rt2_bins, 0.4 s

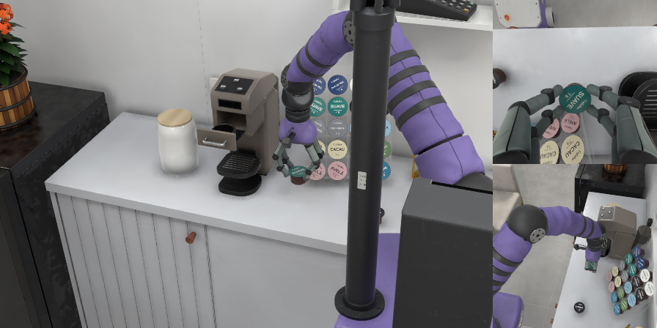R 410 428 101, 0 0 -100, -1 100 0, 35, tips 19 -25 146, 18 25 146, -18 26 147, -18 -25 146. Camera -992 -57 1069, 77 34 -54, 38 -92 -5

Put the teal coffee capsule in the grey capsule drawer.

0 117 130 155 128 128 128 214 128 128 128 128 128 128 128 128 128 128 128 128
